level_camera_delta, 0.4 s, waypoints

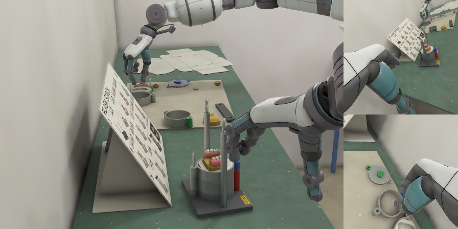R -150 513 1725, 0 100 0, -80 0 -60, 9, tips 22 37 153, 24 79 155, 9 54 93. L 154 358 669, -4 97 22, 69 19 -70, 119, tips 22 14 152, 30 -130 154, 6 -130 154. Base. Camera 620, -1 36 93, 100 4 0

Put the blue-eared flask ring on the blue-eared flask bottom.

R500509500501500500499t500500500i500501500m500500500 L500500500500500500500 B500500500
